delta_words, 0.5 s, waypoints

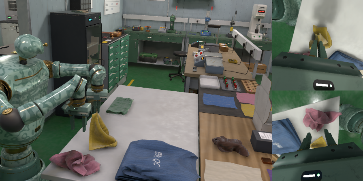R -236 586 1094, 0 100 1, -98 0 19, 45. L -189 619 1370, -1 100 -1, 100 1 5, 6. Base. Camera 1599, 2 34 94, 100 -5 0

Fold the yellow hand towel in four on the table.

R right 0 tipaway 0 L right 19 up 36 away 67 cw 7 open 1 B500500500
